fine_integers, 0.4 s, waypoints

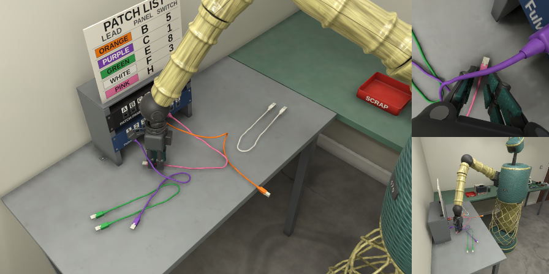R 826 -212 27, 7 2 -100, 7 -100 -1, 27. Base. Camera 496 615 1029, 14 -68 -72, -98 -18 -2
82648,-21169,2734,-31239,-1138,-1180,2700,0,0,0

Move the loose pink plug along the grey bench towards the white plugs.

82635,-21129,1797,-31238,-1141,-1189,2701,6,0,-1
